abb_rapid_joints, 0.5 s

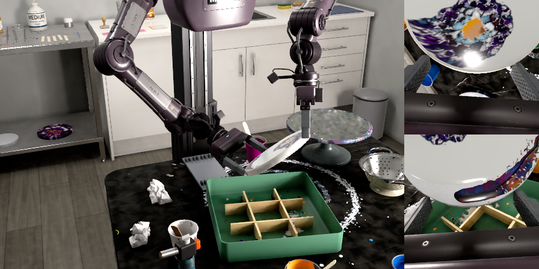R joints 35 42 -110 88 56 -17 64, 482 -113 182, 89 36 -29, 34 -93 -12, 110. L joints 90 6 -110 68 -58 -3 23, 593 -28 300, 25 -13 -96, -73 63 -27, 110. Torso joints 930. Base. Camera 1480 -822 819, -80 43 -41, 48 87 -2
T_ROB_R: MoveAbsJ [34.6,41.9,-109.7,88.1,55.8,-16.7,63.8], vmax, fine, tool0;
T_ROB_R: g_MoveTo 110.0;
T_ROB_L: MoveAbsJ [89.8,6.2,-109.9,68.2,-58.0,-2.7,23.2], vmax, fine, tool0;
T_ROB_L: g_MoveTo 110.0;
Set_torso [930.1];
Set_base [0.0,0.0,0.0];

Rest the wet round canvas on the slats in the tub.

T_ROB_R: MoveAbsJ [35.8,42.6,-109.7,88.7,54.5,-14.5,65.0], vmax, fine, tool0;
T_ROB_L: MoveAbsJ [89.4,4.3,-110.0,66.0,-59.7,-0.6,23.0], vmax, fine, tool0;
T_ROB_L: g_MoveTo 109.9;
Set_base [-0.1,0.0,0.0];
